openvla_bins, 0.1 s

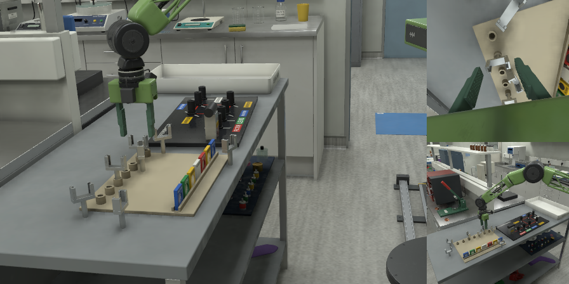R -192 -21 1542, 6 95 32, 97 2 -24, 64. Base. Camera 546, -6 -95 -32

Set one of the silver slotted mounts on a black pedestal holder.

128 134 130 128 128 128 157 128 128 128
